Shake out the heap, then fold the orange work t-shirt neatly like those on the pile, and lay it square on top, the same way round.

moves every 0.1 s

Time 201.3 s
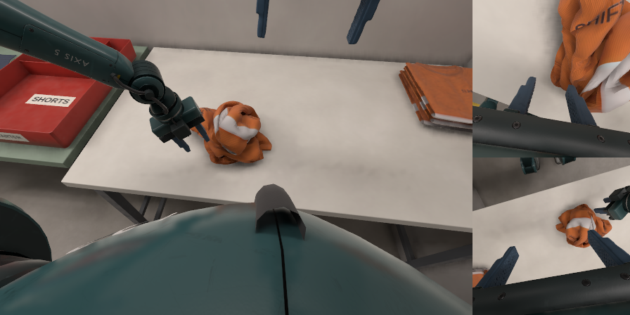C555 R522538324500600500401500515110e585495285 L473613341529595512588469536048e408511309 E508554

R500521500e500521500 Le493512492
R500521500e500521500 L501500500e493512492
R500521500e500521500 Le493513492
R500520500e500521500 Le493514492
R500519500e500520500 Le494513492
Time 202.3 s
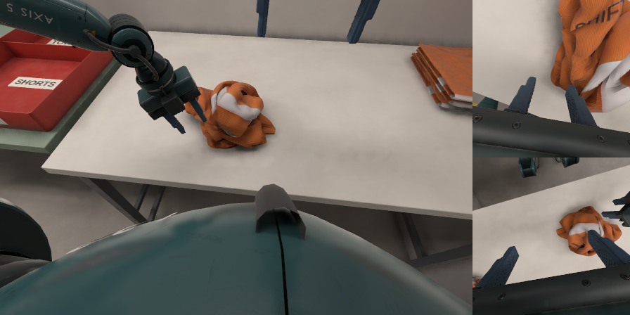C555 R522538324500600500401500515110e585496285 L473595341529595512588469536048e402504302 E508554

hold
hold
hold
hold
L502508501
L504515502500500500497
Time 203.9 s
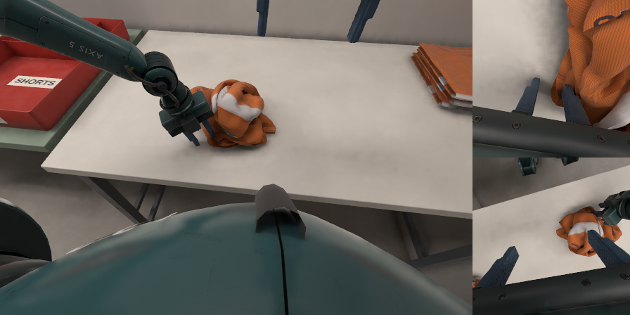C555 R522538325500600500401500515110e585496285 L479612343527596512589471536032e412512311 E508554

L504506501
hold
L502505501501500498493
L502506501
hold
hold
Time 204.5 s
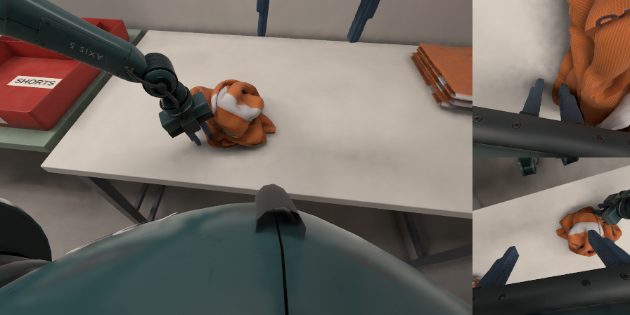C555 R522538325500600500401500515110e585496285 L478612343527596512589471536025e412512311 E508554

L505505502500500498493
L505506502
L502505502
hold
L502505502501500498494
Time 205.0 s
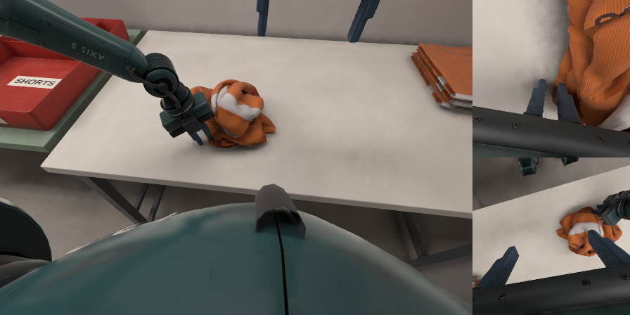C555 R522538325500600500401500515110e585496285 L478612343527596511589471536015e412512311 E508554

L502506502
hold
hold
L504505503500500498495
L504506503
L502505502501500499500
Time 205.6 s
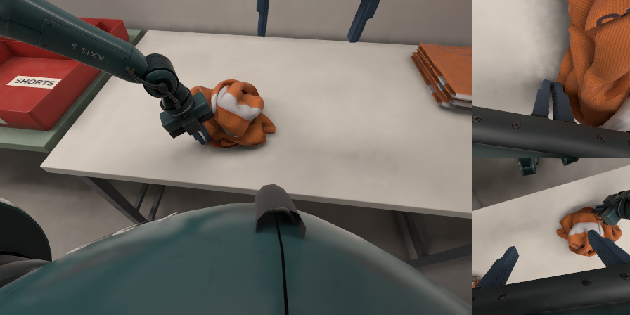C555 R522538325500600500401500515110e585496285 L479613343528595511588470536007e412512311 E508554

hold
L502506502500500499493
hold
hold
L502505502501500499500
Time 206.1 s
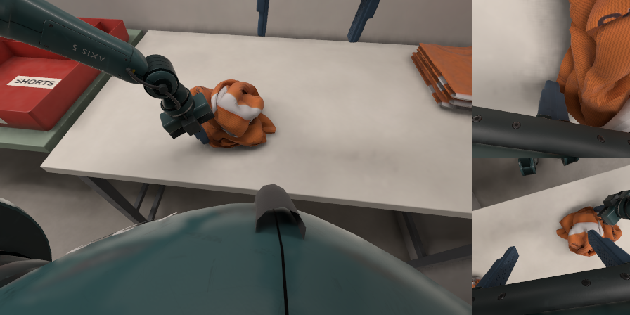C555 R522538325500600500401500515110e585496285 L479613343528595511588470536000e412512311 E508554

hold
hold
hold
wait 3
L496494499500500499510
L490482497500500499519
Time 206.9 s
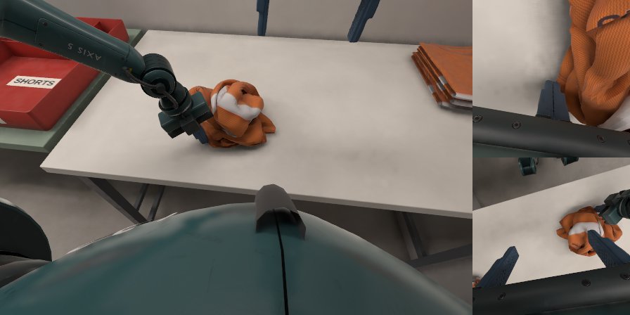C555 R522538324500600500401500515110e585496285 L478611342528595511588470536004e411512310 E508554

L485468495
L483459494500500500526
L485455495e472487474
L487455496500500500518
L490461497
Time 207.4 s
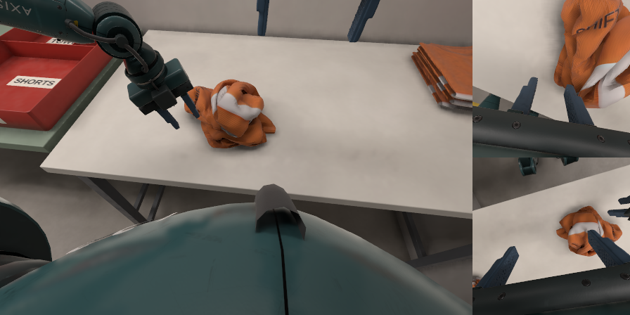C555 R522538324500600500401500515110e585496285 L470589340529595512588469536044e398505298 E508554

L493469498
L497482499
hold
hold
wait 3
L499500501
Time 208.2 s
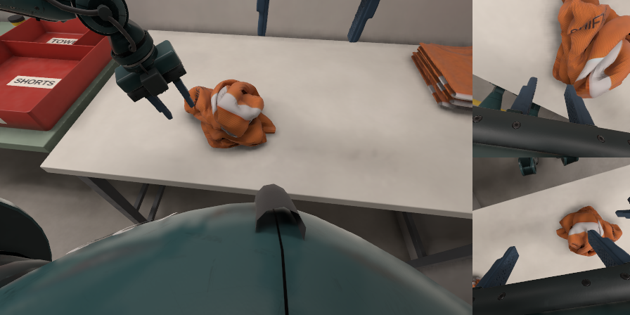C555 R522538324500600500401500515110e585496285 L468583340528595512588469536044e395502294 E508554

L496499501
L493498502501499500500
L489497504502499501500
L486495506502498501500
L482494506503498501500e492497489
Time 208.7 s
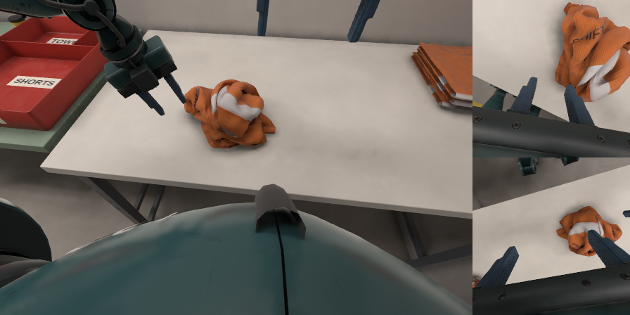C555 R522538324500600500401500515110e585496285 L463581342527595515587469537044e392503292 E508554

L478494506503498501500e491496486
L476493506503497502500e489497485
L473492507503496502500e488499483
L471491506504496501500e486500481
L469491505504497501500e485501479
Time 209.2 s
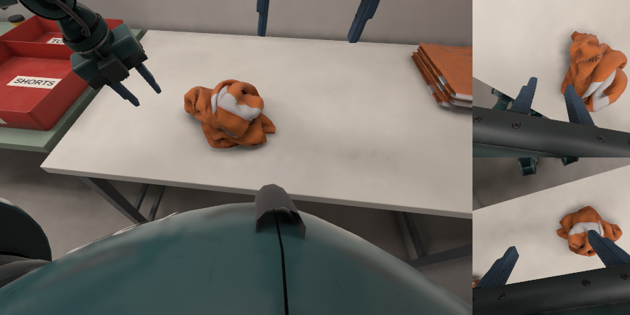C555 R522538324500600500401500515110e585496285 L450577345524595522586469540044e386502283 E508554

L468492503504497501500e485503478
L468493502503497500500e485506477
L469494500503497500500e484508476
L469495499503497499500e484510476
L471498498503497498500e484513476
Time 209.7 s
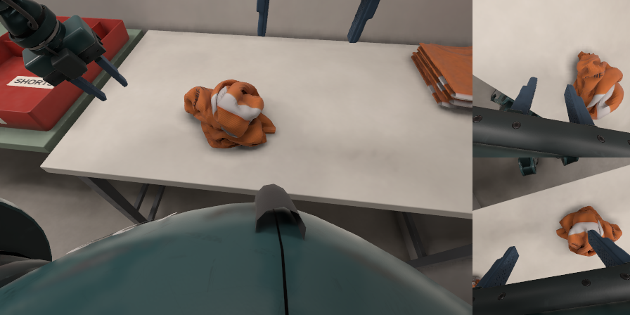C555 R522538324500600500401500515110e585496285 L432574345524592530583465543044e377506270 E508554

L475500496503498498500e485517478
L479502495502500498500e486520481
L483504495502501497500e487523483
L488507495502502496500e488525485
L494510495502503495500e490528489
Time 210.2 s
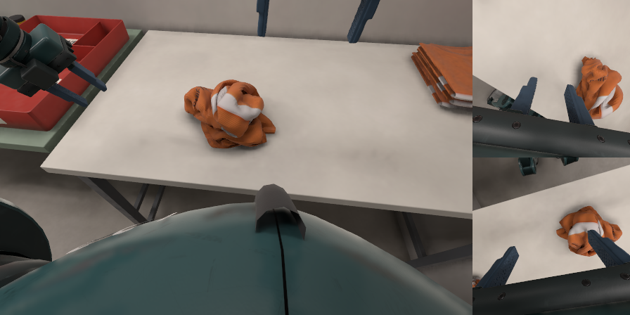C555 R522538324500600500401500515110e585496285 L422576343530589534581458540044e369518260 E508554

L499512497502505494500e491532492
L505513499501507494500e493534498
L512513501502509494500e496536505
L519512502502511494500e498534509
L525511503503513494500e501532514
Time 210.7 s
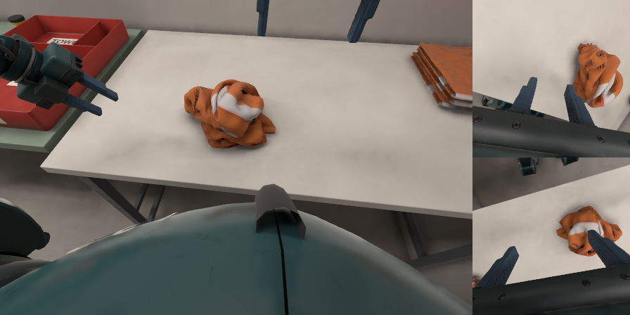C555 R522538324500600500401500515110e585496285 L428582343545584530581447526044e366535260 E508554

L531510503503515494500e503531519
L535507504504517495500e507527524
L539504504504518497500e509521527
L542503503505519498500e511516529
L542501502506520499500e514513531
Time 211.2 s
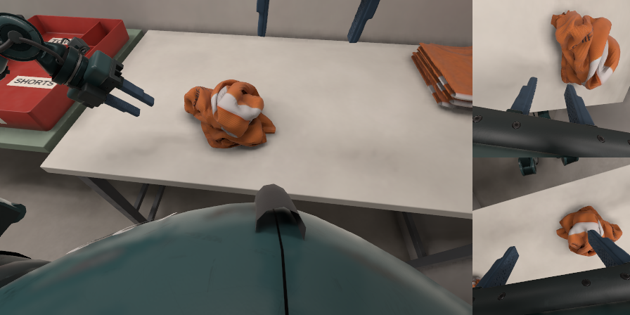C555 R522538324500600500401500515110e585496285 L448585345559579519581441494044e370548272 E508554

L540500499506521501500e515508531
L537499497506522503500e516503531
L534498496506522505500e517497531
L532498496506522506500e518491531
L528498496507521507500e517486528
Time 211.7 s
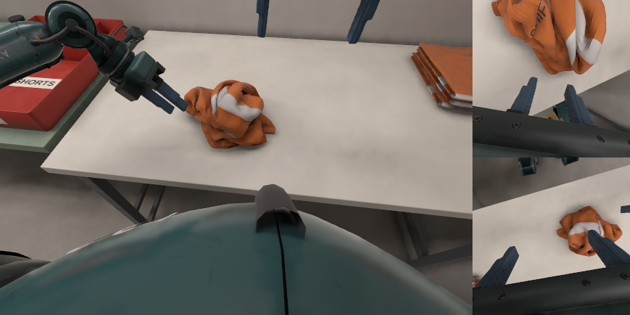C555 R522538324500600500401500515110e585496285 L467585343557582504575450456044e379549289 E508554

L524498496507520508500e518485526
L520497496507520509500e517482523
L516497497507519509500e517479521
Re500502501 L512497498507517510500e517478518
L509496499506516510500e516476515
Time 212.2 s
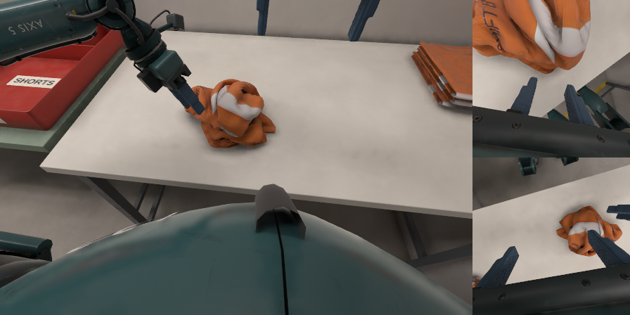C555 R522537325500600500401500515110e585496285 L476583341544590498563468429044e389539301 E508554

L506496500506515510500e516476513
L503497501506513510500e516477511
L500497502506511510500e514478508
L498495503505510510500e512479506
L497495503505509509500e511480504
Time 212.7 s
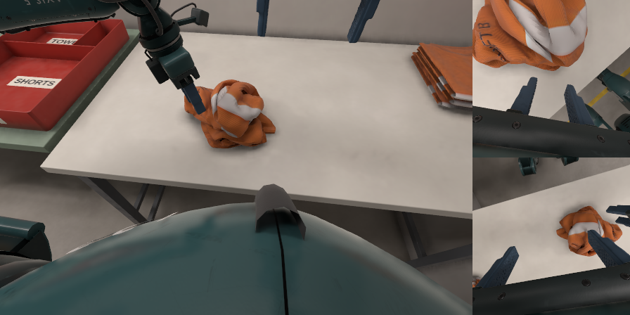C555 R522538324500600500401500515110e585497285 L477581342524597500547488413044e397527307 E508554

L497496503504508508500e510481503
L496496503503506507500e509484502
L496496503503505506500e508486501
L497497503503504505500e506488500
L497497502502503504500
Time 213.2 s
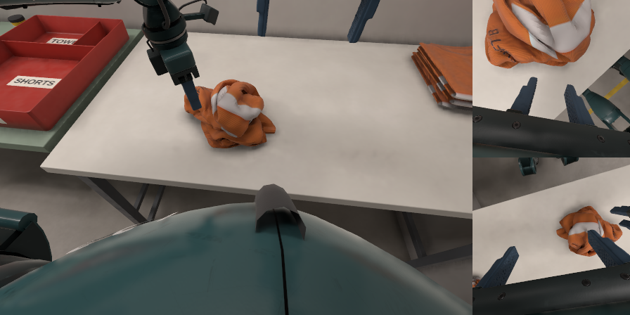C555 R522538325500600500401500515110e585496285 L475579344514599504539498408044e401518307 E508554

L498498502501502503500
L499499501
hold
hold
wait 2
L501507500
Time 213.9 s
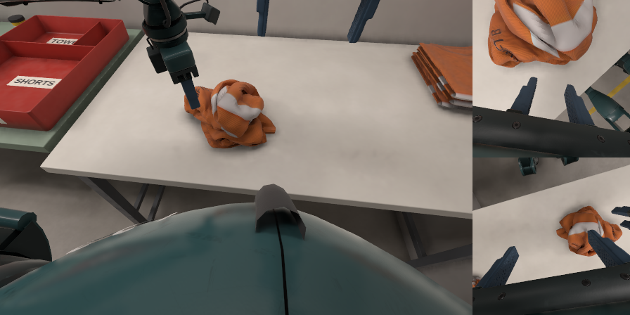C555 R522538324500600500401500515110e585496285 L475579344512599504538500407044e402517308 E508554

L501515500
L502524501
L504530501500500501497
L505532502e507509507
L505532502e508508507
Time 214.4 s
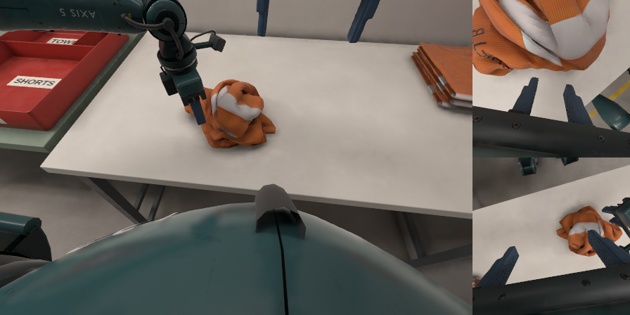C555 R522538324500600500401500515110e585496285 L477593345511599504538500407041e404522310 E508554

L505532502
L505532502
L506532503
L507531503
L506526502
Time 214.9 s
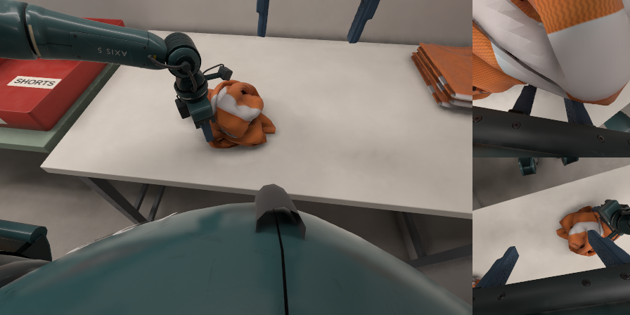C555 R522538324500600500401500515110e585496285 L480610346511599504538500407041e409529314 E508554

L505518502
L502510501
hold
L500506499500501500494
hold
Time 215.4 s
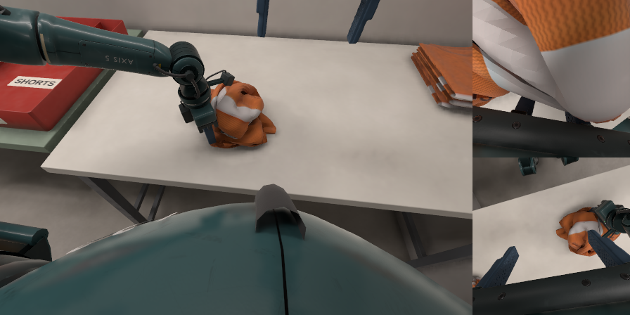C555 R522538325500600500401500515110e585497285 L481612347511599507538502407036e411531316 E508554

L500506499
L500506498498500500500
L500506498498500500493
hold
hold
hold
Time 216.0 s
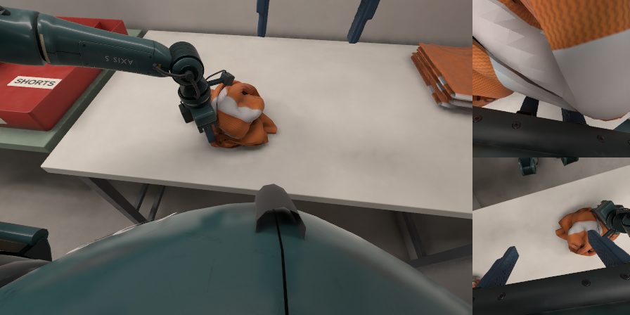C555 R522538325500600500401500515110e585497285 L481612347511599507538502407029e410531316 E508554

L499505498498500501494
hold
hold
L500505498
L500505498498500500494
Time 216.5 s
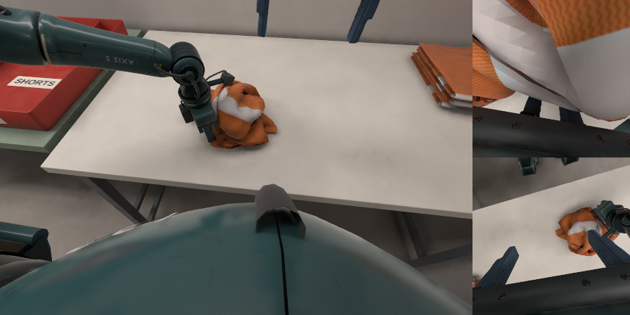C555 R522538325500600500401500515110e585497285 L481613347511599506538502408019e411531316 E508554

hold
hold
hold
L500504498499501500493
hold
hold
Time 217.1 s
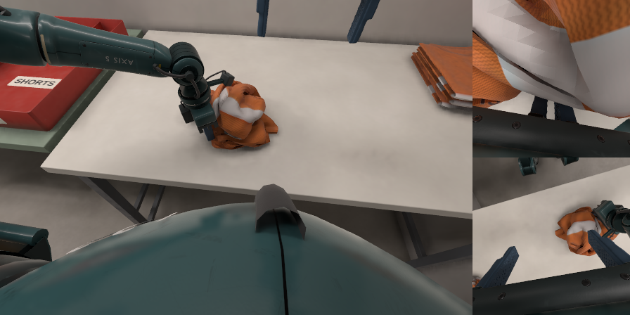C555 R522538325500600500401500515110e585496285 L481613347511599506538501407011e410532315 E508554

hold
L500504498498500501497
L500504498498500501504
hold
hold
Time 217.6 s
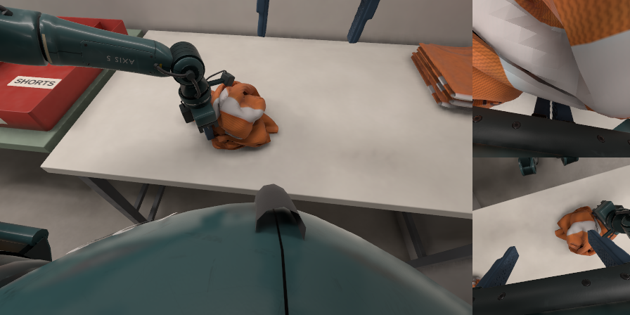C555 R522538325500600500401500515110e585496285 L481613347511599506538501408005e411532316 E508554

L499504498499500500490
hold
hold
hold
hold
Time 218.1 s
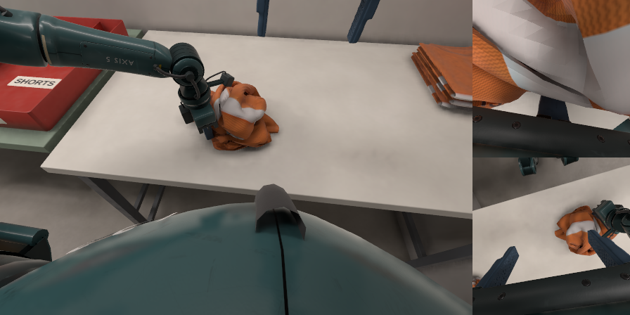C555 R522538325500600500401500515110e585496285 L481613347511599505538501408000e411532316 E508554

hold
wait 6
R501501501500502501500 L499500499
R502503501500505501497 L498497499500501500510
R502505502500508502500 L496493499500501500508
R502506503500510502496 L495489499500500500508
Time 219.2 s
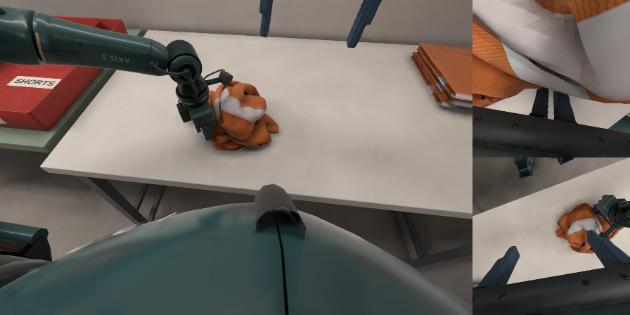C555 R523539325498600500403498523104e586497285 L480611346511599505537501407006e409531315 E508554

R504508504499512503500 L493485498
R505510505499515504497e508502497 L491482497500500500510
R505512506500516504500 L490480498
R505512506500516504500 L489480498500500500506
R505514507499517504500 L488479498500499499500
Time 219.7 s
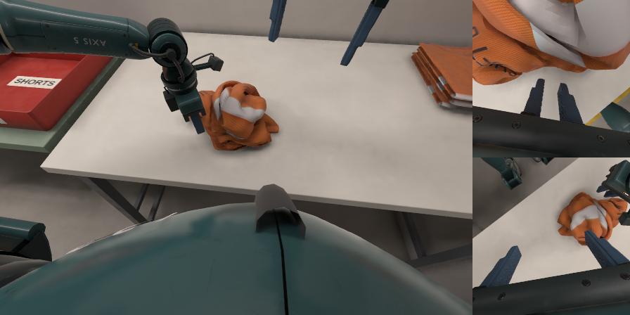C555 R525545328491600501413492549101e590499284 L474601345512599505538501407023e404527311 E508554

R504515507499517504495 L489479498501497497507e483489487
R504516508498518504500 L488478499503495494500
R504516508497518504496 L488477498505493492508
R504518509496518504500 L488476499505492491500
R504519510496518504500 L487476499505492491507
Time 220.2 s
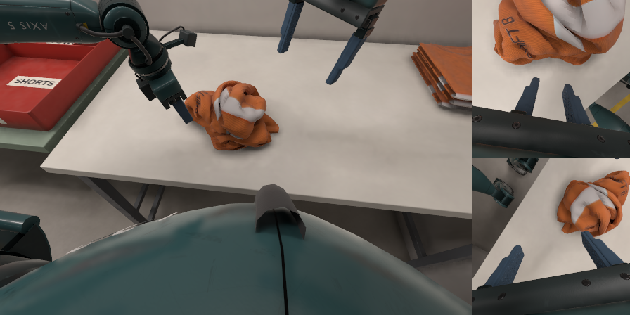C555 R527554332484599500435490575092e594503285 L468589344523596514548502412042e392524302 E508554

R504520511497518504500 L486476500505493491500
R504521511497517504494e504507501 L485475500506493491507
R504522511497517504500 L484474499506492491500
R504523512497518504500 L483474499505492491507
R504525513496518504500 L483473500505492490500
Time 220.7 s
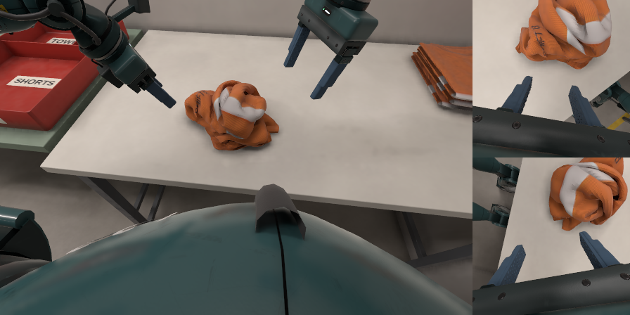C555 R529565339476597500464491593086e596508286 L459575344536589528560501420059e379526287 E508554

R504526514496518504494 L482473500505492490507
R504527514497518504500 L481472499505493491500
R504528514497518504500 L480471499505493491507
R504528515497518504500 L479471499505492491500
R504529516497517504496 L479471500505493491505
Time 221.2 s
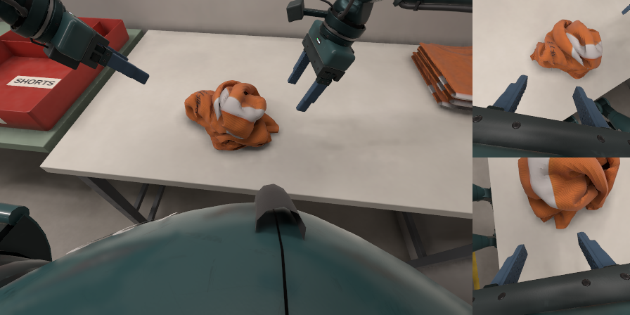C555 R531580346469595503497496600077e597516289 L448559344546578542571497429077e370532272 E508554

R503526514497514503500 L481474500505494492500
R503522512498512502500e497508505 L484479500504495494500
R501516509499509502500 L488484500503496496500
R501512506499507502500 L491488500502497497500
R501507503 L495494500501498498500
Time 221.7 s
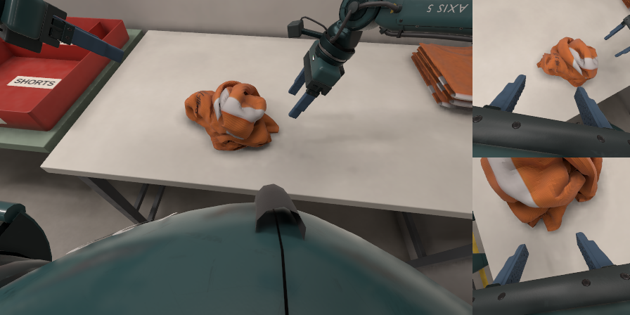C555 R532590352466594505515500599076e597521291 L441550343549571551576494435078e367536263 E508554

L499498500500499499503
hold
hold
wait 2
R496505502500500500497
R492512505500500500494
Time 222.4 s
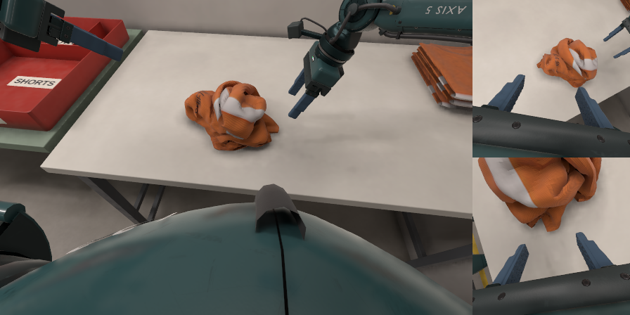C555 R532590352466594505515500599076e596522292 L441550343549571551576494435081e367536263 E508554

R489519506
R488523506500500500497
R489525505
R490526504
R492527503
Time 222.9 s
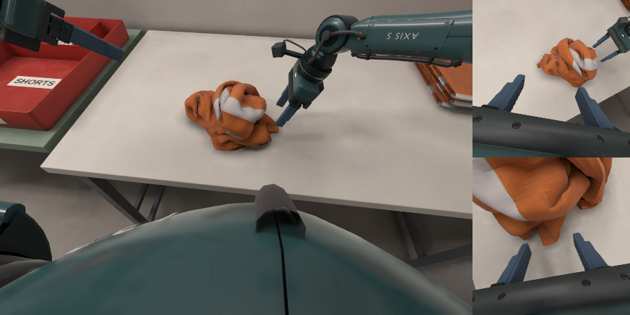C555 R526602355466594505515501599067e590529296 L441550343549571551576494435081e367536263 E508554

R493527502
R495523501
R496517500
R498509500
hold
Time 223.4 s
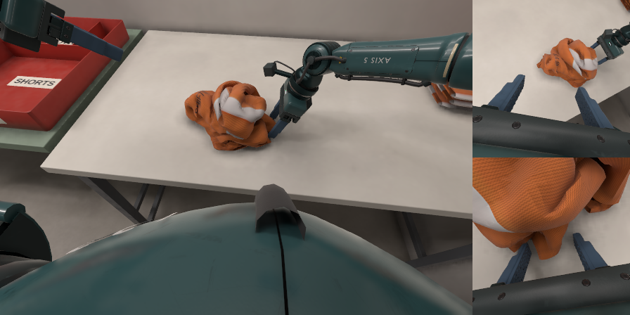C555 R524613355466594505515500599067e587535298 L441550343549571551576494435081e367536263 E508554

hold
R500500500501500500489
hold
hold
hold
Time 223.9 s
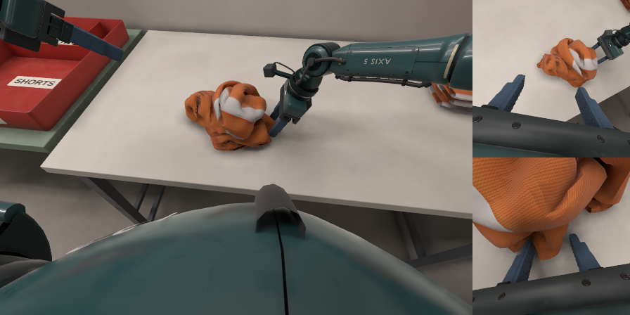C555 R524613355466594506515500599056e588535298 L441550343549571551576494435081e367536263 E508554

R500500501500500500491
hold
hold
R500500499500500500490
hold
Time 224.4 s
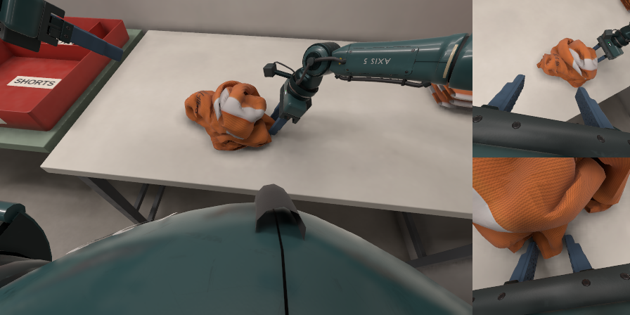C555 R523613355466594506515500599039e587535298 L441550343549571551576494435081e367536263 E508554

hold
hold
R500500501500500500490
hold
hold
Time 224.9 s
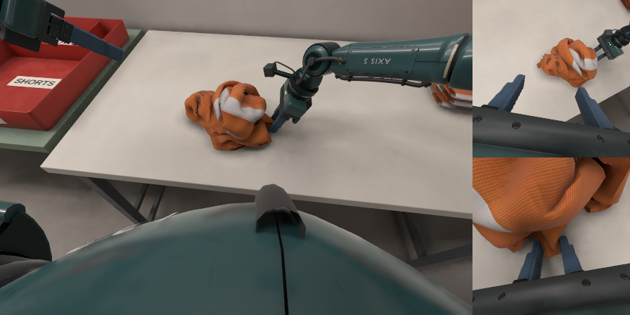C555 R524613356466594506515500599027e587535298 L441550343549571551576494435081e367536263 E508554

hold
R500500499500500500490
hold
hold
hold
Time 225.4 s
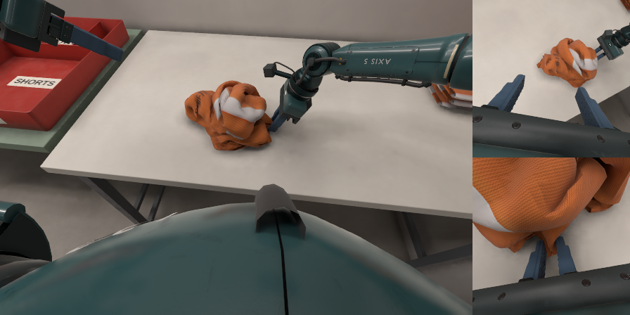C555 R524613355466594506515500599017e588535298 L441550343549571551576494435081e367536263 E508554

R500500501500500500491
hold
hold
R500500499
R500500499500500500495
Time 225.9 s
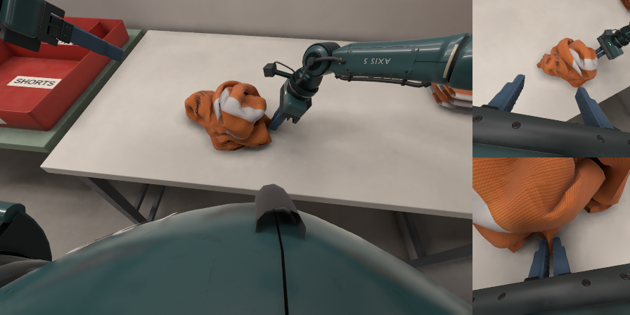C555 R524613355466594506515500599008e587535298 L441550343549571551576494435081e367536263 E508554

hold
hold
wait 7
R500499500e498496501 L500499500
R500494500e497491501 L500495500e500494500
R500488501e498486501 L500489500e500488500
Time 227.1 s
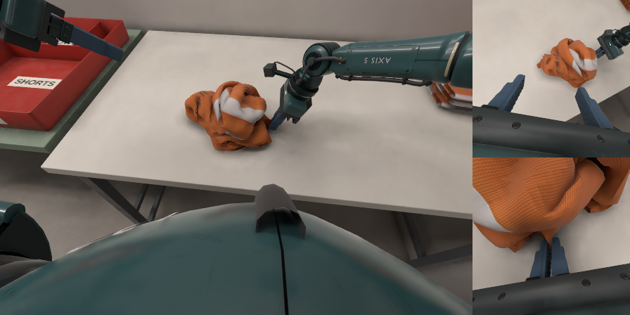C555 R524613355466594505515500599005e587534298 L441550343549571551576494435081e367536263 E508554

R500483500e499482500 L500482500e500482500
R500478500e500479500 L500477500e500478500
R500473500e501475500 L500473500e500476501
R500472500e500474500 L500473500e500476501
R500474500e500476500 L500475500e500477501
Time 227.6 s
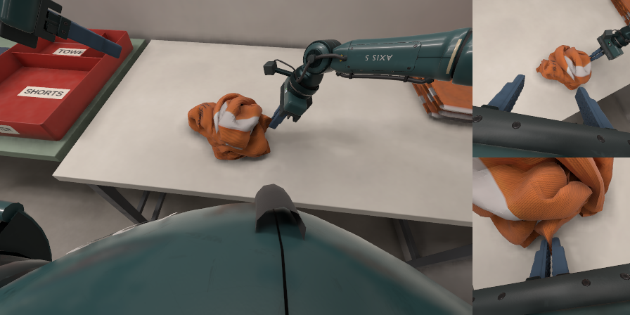C555 R524612356466594506515500599005e587532298 L441549343549571551576494435081e367535263 E508554

R500477500e500478500 L500477500e500478500
R500478500e500479500 L500478500e500478500
R500478500e500478500 L500479500e500478500
R500479500e500478500 L500479500e500478500
R500479500e500478500 L500479500e500478499
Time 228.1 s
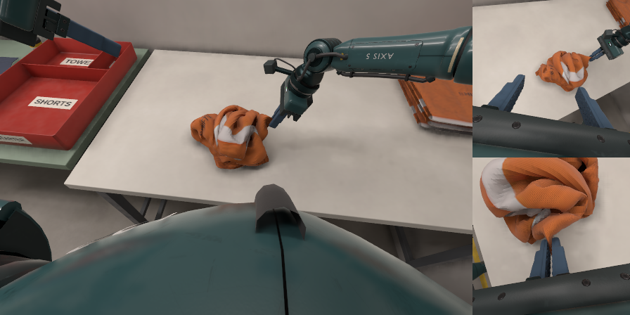C555 R524611355466594506515500599005e587533298 L441548343549571551576494435081e367536264 E508554

R500478500e500478500 L500478500e500478500
R500478500e500479500 L500478500e500479500
R500480500e500480500 L500481500e500480500
R500480500e500480500 L500480500e500480500
R500480500e500480500 L500480500e500480500
